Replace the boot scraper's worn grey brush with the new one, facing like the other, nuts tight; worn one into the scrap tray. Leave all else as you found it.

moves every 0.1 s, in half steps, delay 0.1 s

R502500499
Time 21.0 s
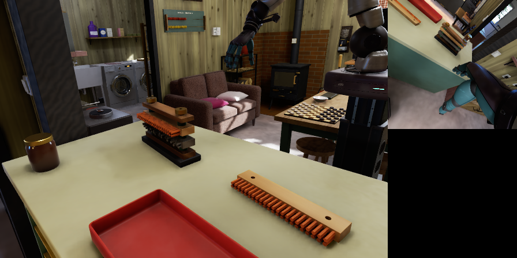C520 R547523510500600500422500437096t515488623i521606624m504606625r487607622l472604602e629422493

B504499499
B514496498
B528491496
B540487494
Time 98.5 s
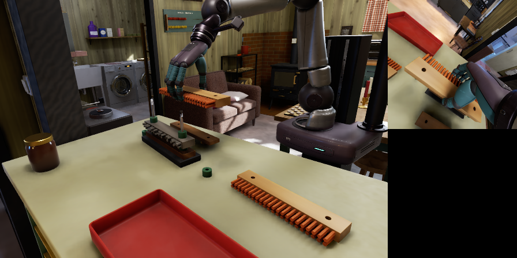C520 R499530409499600500426500433064t516507625i521586626m504585625r488583622l473583609e597463469

R619502434
R619504434
R618508432
R617514433
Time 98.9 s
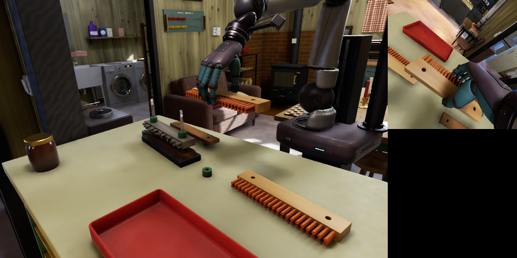C520 R520531397499600500426500433064t516507625i521586626m504585625r488583622l473583609e616463459

R616520436e573514494
R616526436e552510515
R614534437e532506529
R610542438e514502529
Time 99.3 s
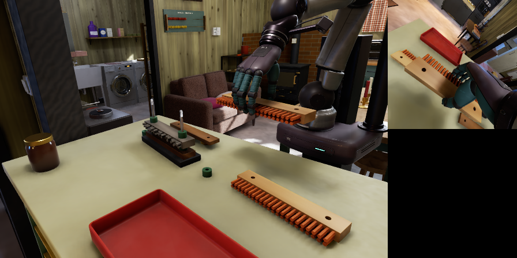C520 R540535385500600500426500433064t516507625i521586626m504585625r488583622l473583609e627465459

R605556441e494498525
R598568446e476494518
R588580451e464492504
R575586457
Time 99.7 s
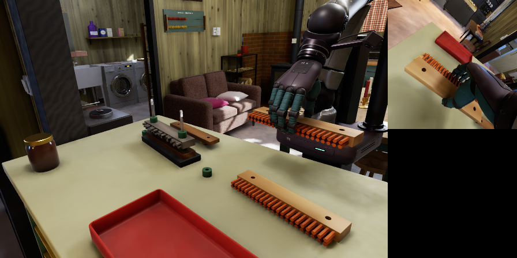C520 R557545375499600501426500433064t516507625i521586626m504585625r488583622l473583609e625465463

R560594467
R545598474
R532600483m501492499r499495499e509510431
R522594490e507512432
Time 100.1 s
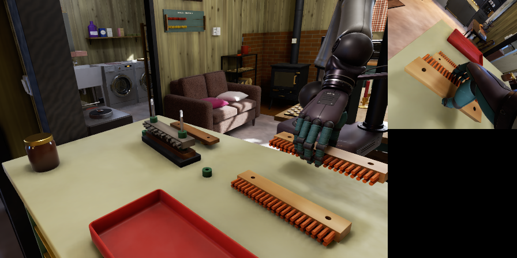C520 R567561368499600500426500433064t516507625i521586626m504585626r488583622l473583609e624465454

R512578497e499510443
R506554499e494506461
R504530503499500498500e491502477
R501512502e493500490
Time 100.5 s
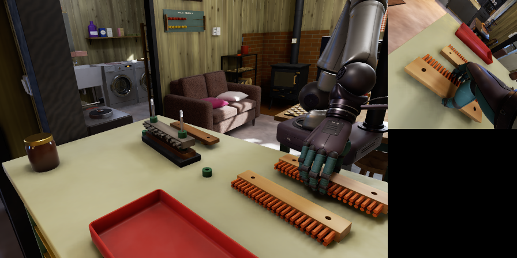C520 R570574367500600500426500433064t516507625i521586626m504585625r487583621l473583609e624466446

Re496500497
hold
hold
hold
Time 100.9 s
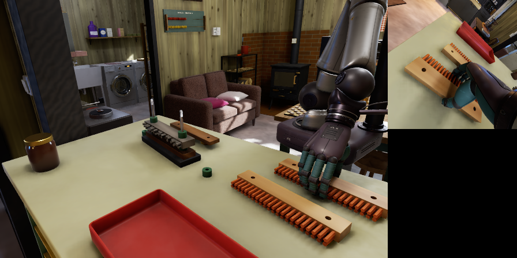C520 R570575367500600500426500433064t516507625i521586626m504585625r487583621l473583609e623466446

hold
hold
R497498504
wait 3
R499496503t499523498i500488499m500493499r501496500
Rt500509500i500496500m500497500r500498500
Rt500499500i500501500m500501500r500501500l500501500
